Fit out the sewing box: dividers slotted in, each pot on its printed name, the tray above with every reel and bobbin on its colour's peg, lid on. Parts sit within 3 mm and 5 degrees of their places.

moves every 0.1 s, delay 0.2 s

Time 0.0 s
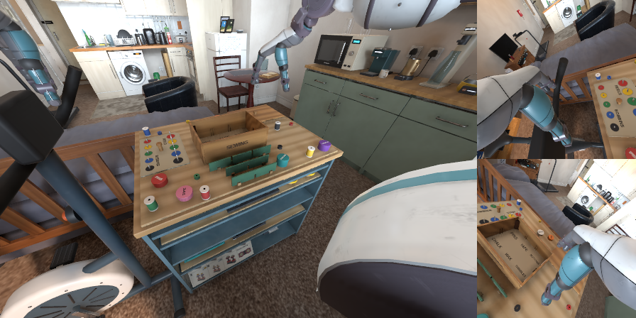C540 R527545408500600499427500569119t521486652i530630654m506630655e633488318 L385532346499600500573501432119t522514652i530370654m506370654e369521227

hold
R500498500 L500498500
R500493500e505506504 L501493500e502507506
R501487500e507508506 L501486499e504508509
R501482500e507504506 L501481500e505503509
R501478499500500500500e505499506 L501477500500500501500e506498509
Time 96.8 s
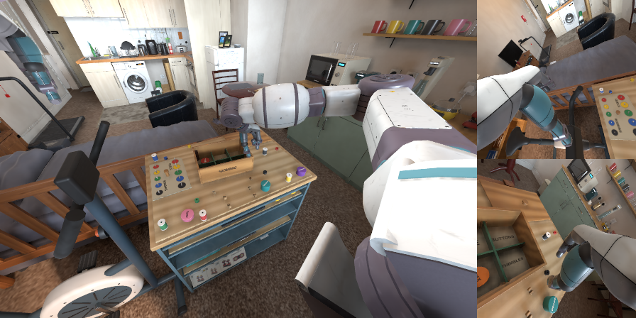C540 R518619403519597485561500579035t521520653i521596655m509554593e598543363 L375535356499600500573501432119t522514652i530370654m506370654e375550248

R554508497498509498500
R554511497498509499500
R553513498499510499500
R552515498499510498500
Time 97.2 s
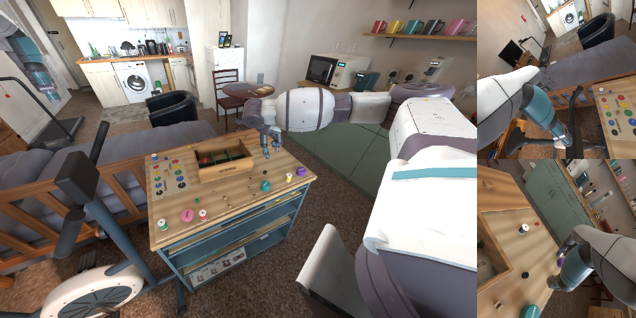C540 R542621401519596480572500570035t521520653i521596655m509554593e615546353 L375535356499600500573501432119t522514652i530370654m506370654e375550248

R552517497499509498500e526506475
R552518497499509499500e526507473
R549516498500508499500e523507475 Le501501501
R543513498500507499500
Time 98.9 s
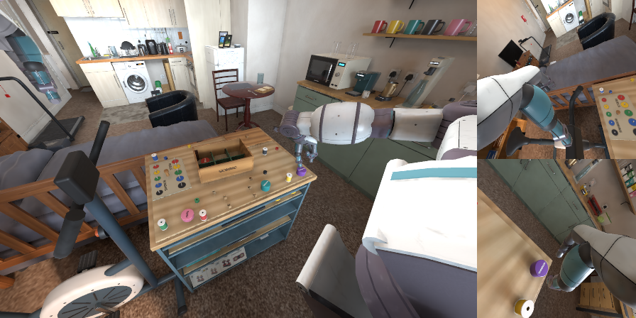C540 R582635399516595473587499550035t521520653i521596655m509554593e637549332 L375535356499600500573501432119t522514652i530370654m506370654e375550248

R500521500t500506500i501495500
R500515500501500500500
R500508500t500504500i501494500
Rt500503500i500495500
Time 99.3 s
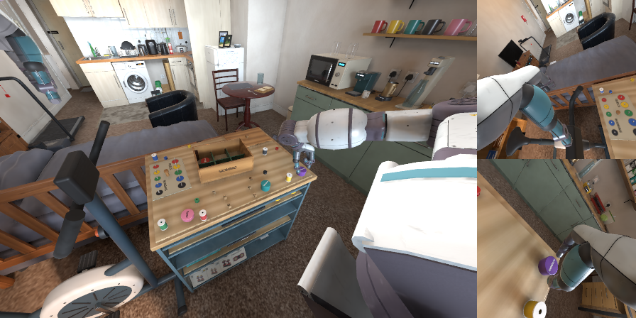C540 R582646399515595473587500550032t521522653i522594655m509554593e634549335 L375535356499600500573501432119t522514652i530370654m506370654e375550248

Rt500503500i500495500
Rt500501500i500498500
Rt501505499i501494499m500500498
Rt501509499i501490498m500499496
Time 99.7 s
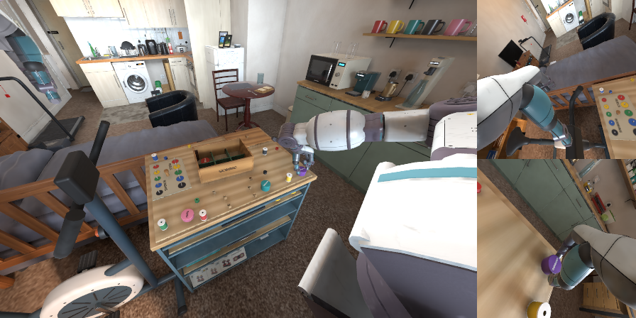C540 R582648399515595474587500550026t521526653i522589655m509554593e634549336 L375535356499600500573501432119t522514652i530370654m506370654e375550248

R500498500t501511498i501489497
R500491500t500512498i501488498m500500496
R497482500m500500496e503503494
R486473502500497500500m500500496
R473468505499493499500t501512498m500500496
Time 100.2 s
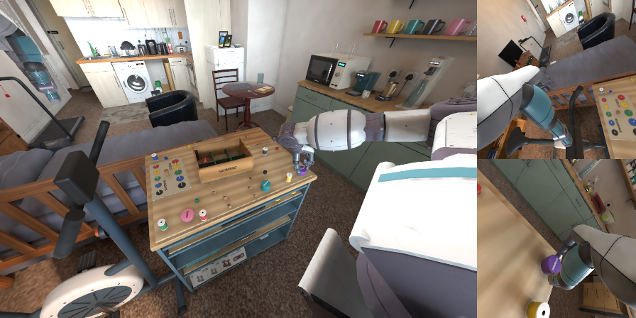C540 R582646399515595474587500550024t522526653i522587654m509553589e634548335 L375535356499600500573501432119t522514652i530370654m506370654e375550248

R462468507499490498500
R457471508499489498500m500500496
R456473508499489498500
R455475508499489499500m500500497
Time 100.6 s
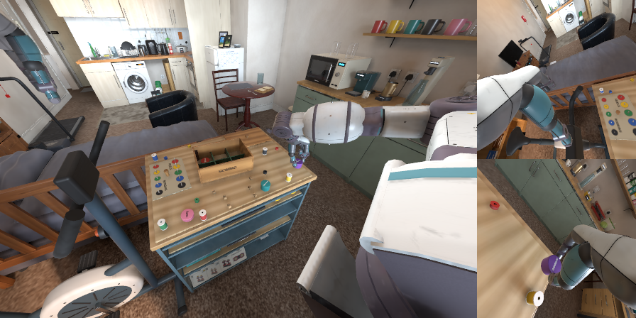C540 R572633401518595475582499557024t521527653i522587655m509554584e632548338 L375534356499600500573501432119t522514652i530370654m506370654e375550249

R454477508499489499500m500501498
R453480508499489498500
R451485508499488498500m500502498
R449489508500488499500e466491525
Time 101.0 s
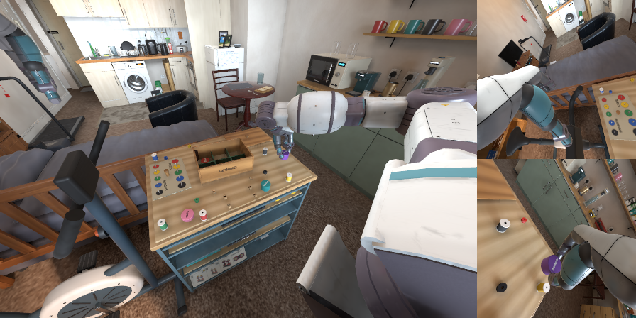C540 R553622404524594478571498570024t521527653i522587655m509554580e622547348 L375534356499600500573501432119t522514652i530370654m506370654e375550248

R449494509500488499500
R449496509500488499500
R450503508500489499500
R450505508500489499500e458495520
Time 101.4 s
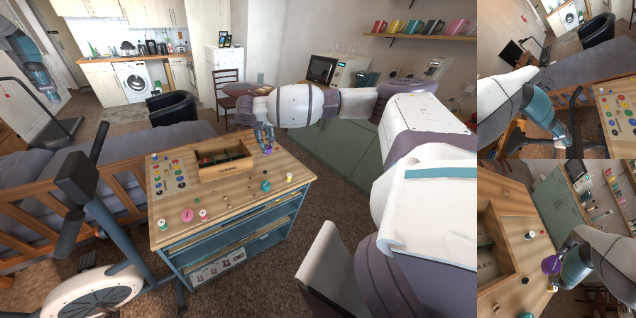C540 R531617408531594482558497582025t521527653i522587655m509556578e606544358 L375535356499600500573501432119t522514652i530370654m506370654e375550248

R453507507500490499500e461495517
R459506507501491499500e467497513
R472504505501493500500e478498508
R485503502500496500500
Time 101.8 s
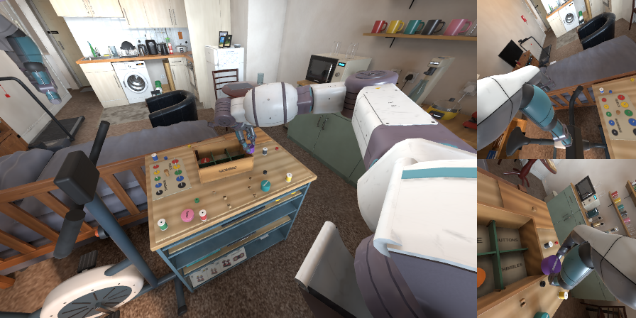C540 R510619412536592487544496590025t521527653i522587655m509556578e588542367 L375535356499600500573501432119t522514652i530370654m506370654e375550248

R493502500
R497500501500499501500
R499500501
hold
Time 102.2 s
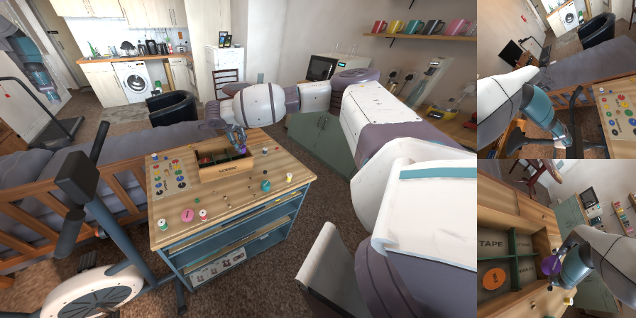C540 R502620413537592489537496593025t521527653i522587655m509556578e581541370 L375535356499600500573501432119t522514652i530370654m506370654e375550248

hold
hold
hold
R500507499
R500515499
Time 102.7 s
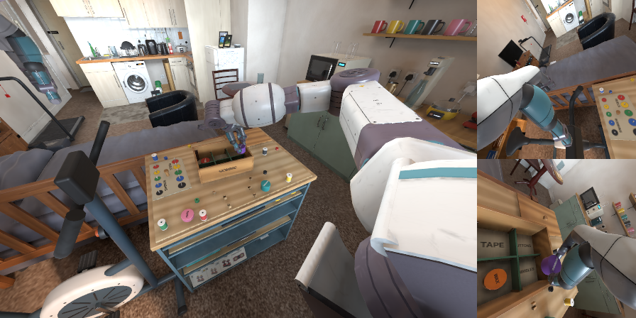C540 R502620413537592490537496593025t521527653i522587655m509556578e581541370 L375535356499600500573501432119t522514652i530370654m506370654e375550248

R499523500
R499527500
R499529499
R500528500e493506502
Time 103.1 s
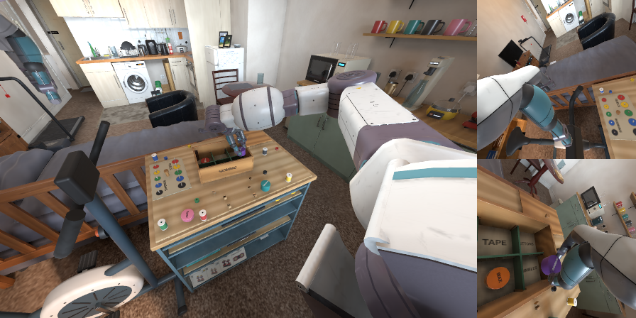C540 R501626413537592489537496593025t521527653i522587655m509556578e580543370 L375535356499600500573501432119t522514652i530370654m506370654e375550248

R500526500
R500522500
R500517499
R500512500
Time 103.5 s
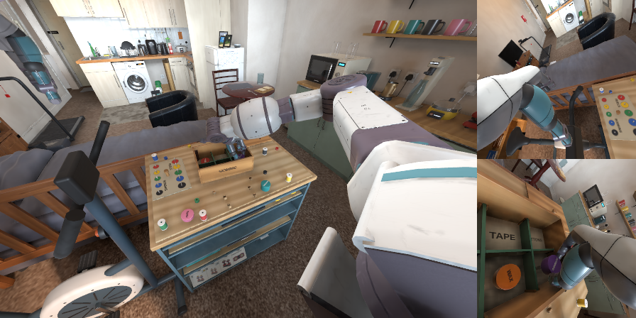C540 R501638413537592489537496593025t521527653i522587655m509556578e577547371 L375535356499600500573501432119t522514652i530370654m506370654e375550248

R500509500
R500507500
R500504500
hold
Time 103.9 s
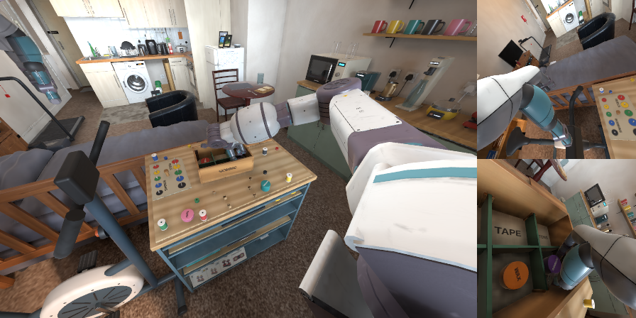C540 R501644413537592489537496593025t521527653i522587655m509556578e575549371 L375535356499600500573501432119t522514652i530370654m506370654e375550248

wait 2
Rt501506499i501494499
Rt501500500i500499500
Rt500499500i500501500
hold
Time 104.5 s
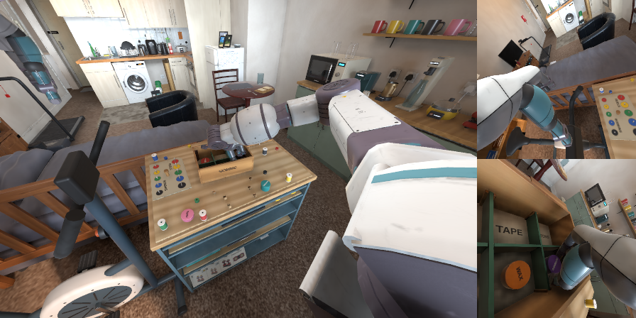C540 R501645413537592490537496593025t521527653i522587655m509556578e575549372 L375535356499600500573501432119t522514652i530370654m506370654e375550248

Rt500499500i500501500
hold
hold
Rt500498500i500502500
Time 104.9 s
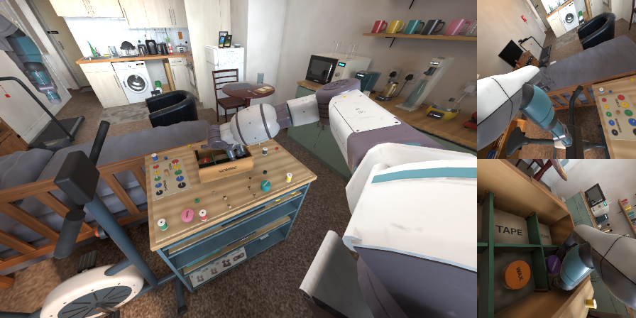C540 R501645413537592490537496593028t521525653i522589655m509556578e575549372 L375535356499600500573501432119t522514652i530370654m506370654e375550248

hold
Rt500499500m500500501
Rt500501500i500501500m500499506
Rm500498509
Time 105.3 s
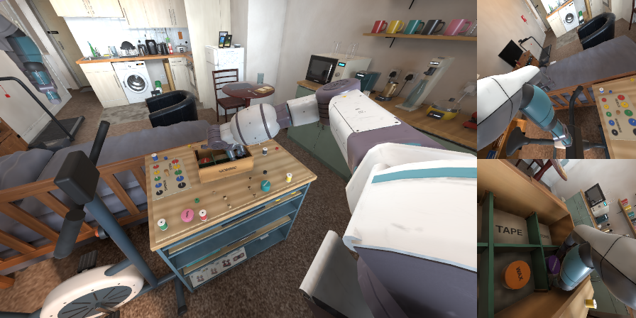C540 R501645413537592490537496593030t521523653i522591655m509556578e575549372 L375535356499600500573501432119t522514652i530370654m506370654e375550248

Rm500498509
Rm500500507
Rm500500505
Rm500501504
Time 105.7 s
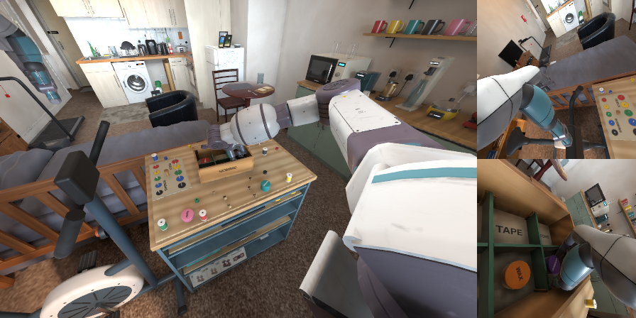C540 R501645413537592490537496593028t521524653i522592655m509554588e575549372 L375535356499600500573501432119t522514652i530370654m506370654e375550248

R500495500
R500487500
R500474500
R500461499e508486498
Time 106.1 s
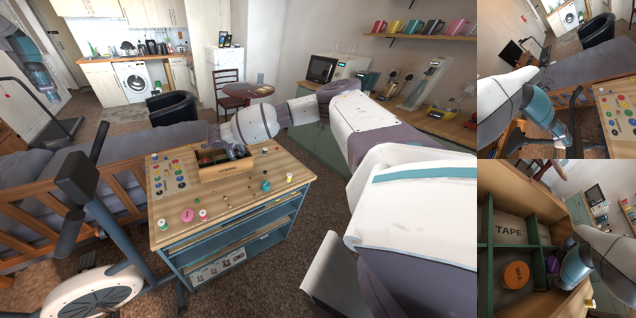C540 R501644413537592490537496593029t521524653i522592655m509555592e575549371 L375535356499600500573501432119t522514652i530370654m506370654e375550248

R504454494500499500500e514483496
R511456486500498501500
R519468476499496501500t500497500i499503499
R527482467499493501500t500496500
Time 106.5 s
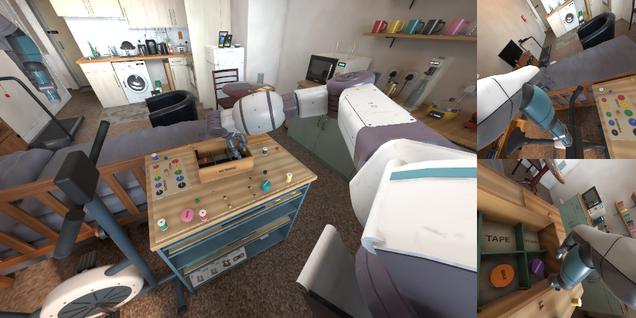C540 R503627411536593490536496593028t522525653i522592655m509555593e580544370 L375535356499600500573501432119t522514652i530370654m506370654e375550248

R531496461499492501500
R532506459499492501500i500501500
R531512459499492501500
R530517461498492501500
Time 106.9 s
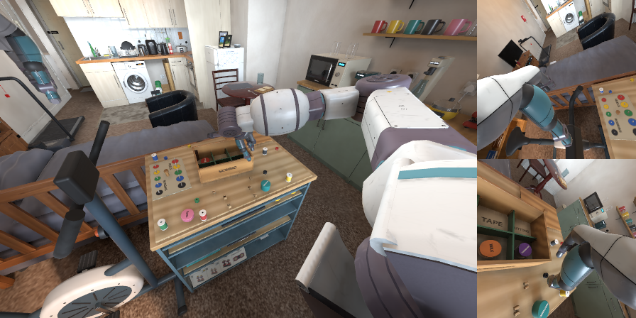C540 R513621397535594494526497596033t521521653i521595654m509555593e597543363 L375534356499600500573501432119t522514652i530370654m506370654e375550248

R528519464498492502500
R525519467498493502500
R519516474499494501500
R512510484
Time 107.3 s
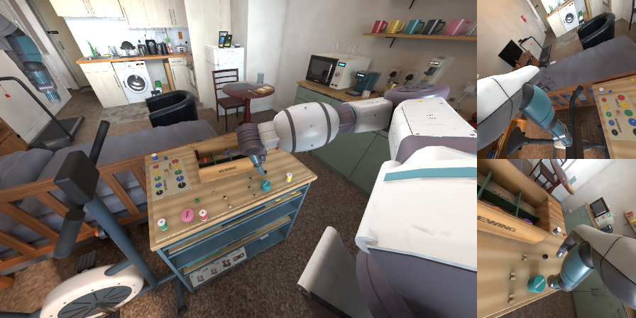C540 R526628381533594497514498599034t521521653i521595654m509555593e615547353 L375534356499600500573501432119t522514652i530370654m506370654e375550248

R506505492499499500500
R503503497499499500500
R502502498
hold
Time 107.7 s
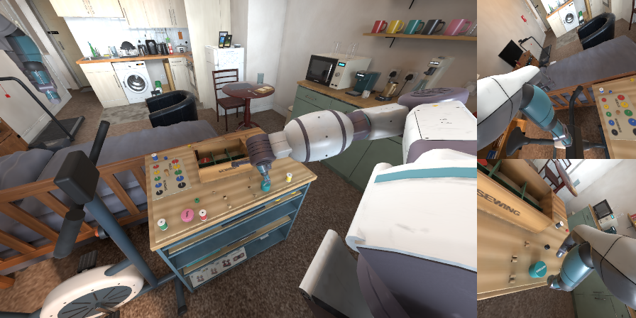C540 R531632375533594498509499600034t521521653i521595654m509555593e622548347 L375534356499600500573501432119t522514652i530370654m506370654e375550248

hold
hold
hold
hold
R499506500
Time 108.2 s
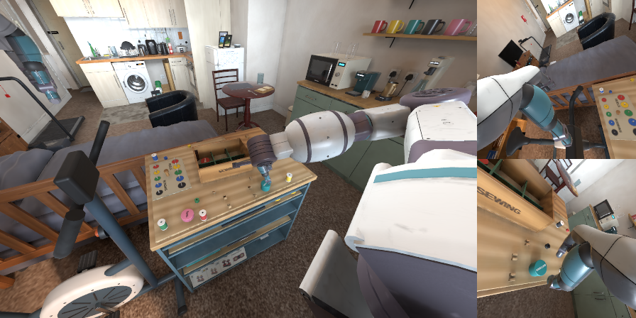C540 R531632374533594498509500600034t521521653i521595654m509555593e622548347 L375534356499600500573501432119t522514652i530370654m506370654e375550248

R500513500
R500520501
R500524501
R500523500499500501500
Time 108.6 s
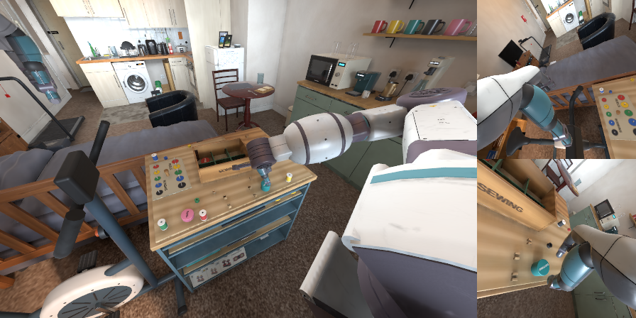C540 R531636374533594497509500600034t521521653i521595654m509555593e621548348 L375534356499600500573501432119t522514652i530370654m506370654e375550248

R500519500t500502500i500499500
R500513500t500505500i500496500
R500510500t500505500
Rt500504500i500496500
